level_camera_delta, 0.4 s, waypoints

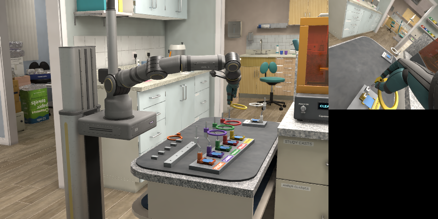R 291 285 1609, -14 99 8, 49 0 87, 3, tips 13 28 104, 13 49 105, 6 38 53. Base. Camera 481, 0 19 98, 100 1 0

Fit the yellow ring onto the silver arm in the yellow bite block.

R500510499500500500497t501514495i502486495 B500500500
